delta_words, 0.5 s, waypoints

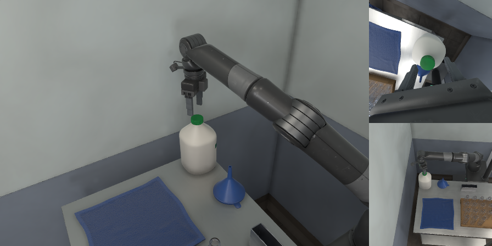R 6 569 908, -1 100 -1, 44 1 90, 69. Camera 828, -3 57 82, 100 6 0

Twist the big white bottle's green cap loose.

R right 3 down 18 near 14 tipaway 0
